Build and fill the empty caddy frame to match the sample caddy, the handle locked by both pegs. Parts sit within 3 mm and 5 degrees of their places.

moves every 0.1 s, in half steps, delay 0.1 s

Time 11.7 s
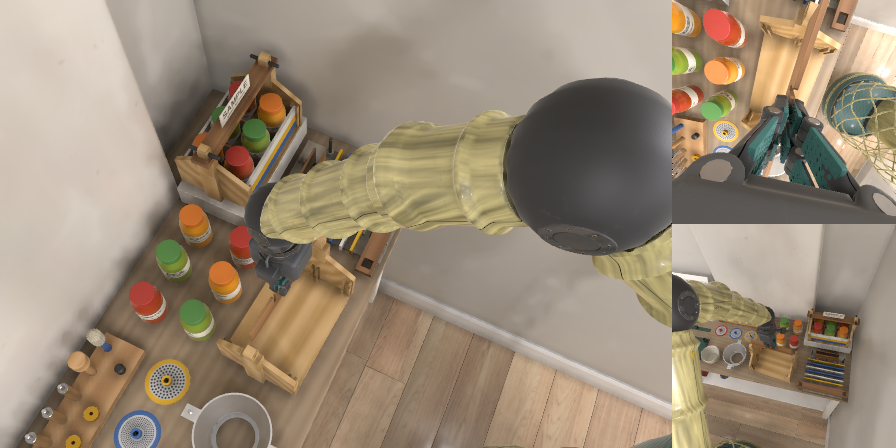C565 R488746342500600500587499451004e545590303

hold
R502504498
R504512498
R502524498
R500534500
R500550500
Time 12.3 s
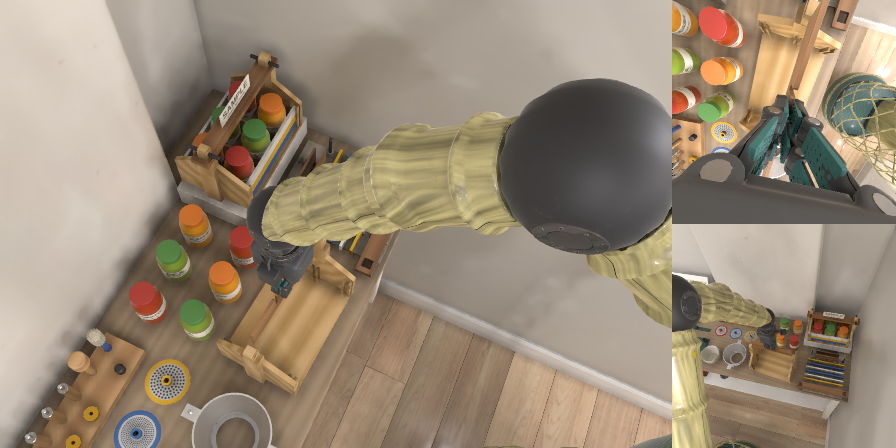C565 R488750342501600500587499451004e543593304

R500566500
R500576500
R500574500
R500564500
R500550498
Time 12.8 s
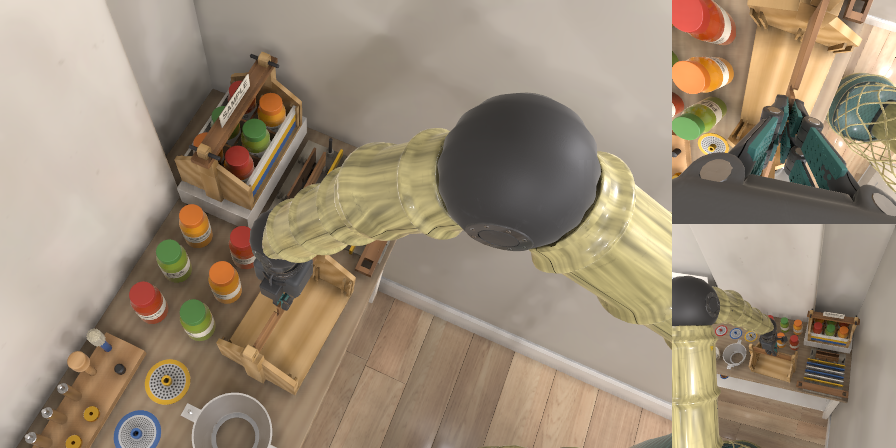C565 R488767342501600500587499451004e535603309

R502532498
R502518500
R502508500
hold
hold
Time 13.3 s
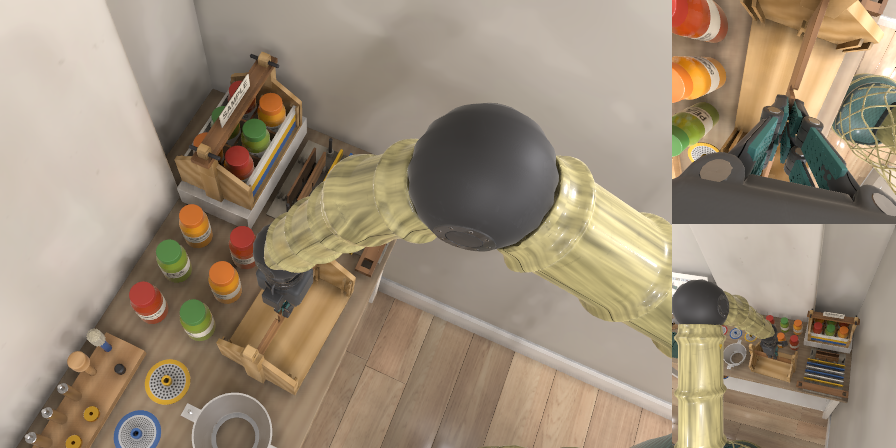C565 R488775342500600500587499451004e532609311

hold
R500504500
R500510500
R500518500
R498526500
R498540500
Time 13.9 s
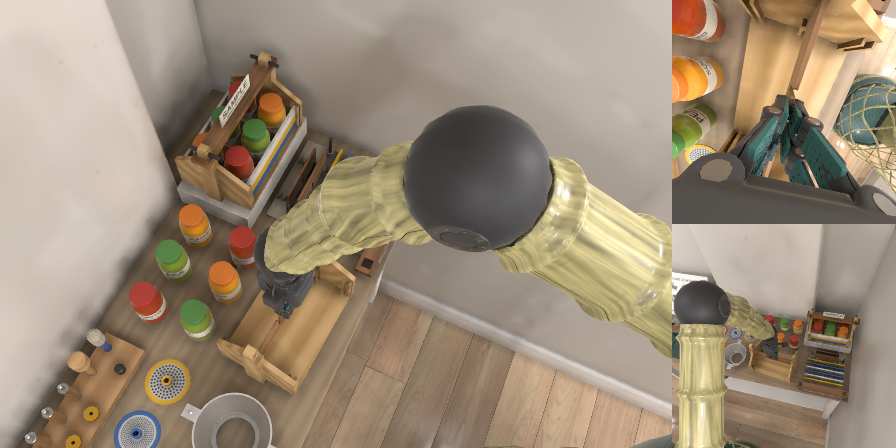C565 R488778342501600500587499451004e530612313

R500552500
R500550500
R500540498
R500526498
R502516500
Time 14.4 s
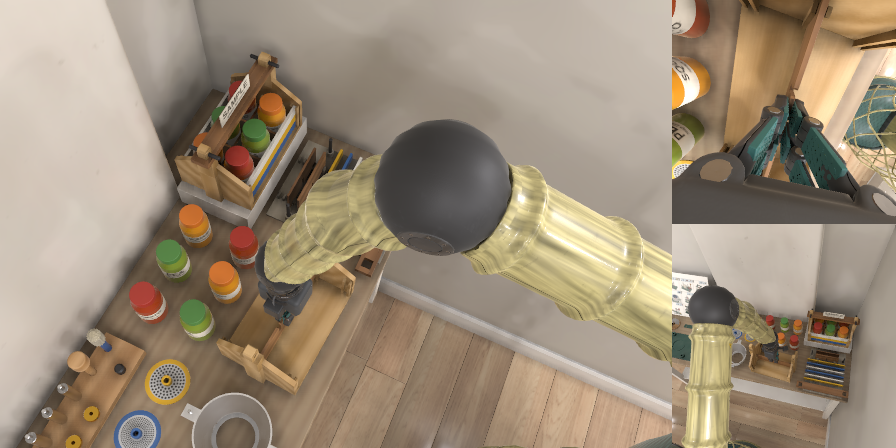C565 R488790342501600500587499451004e526621315

R500506500
hold
hold
hold
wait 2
R500502500500500500510
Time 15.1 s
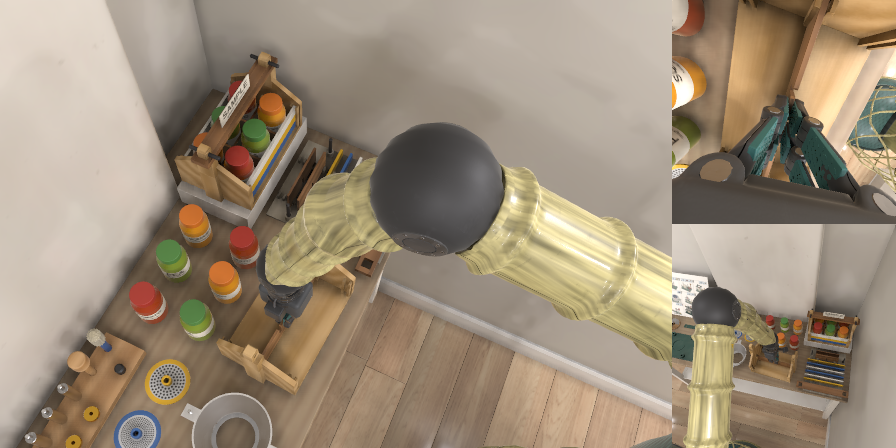C565 R488791342500600500587500451004e525622316

R500502500500500500505
hold
hold
R502480500
R500450502
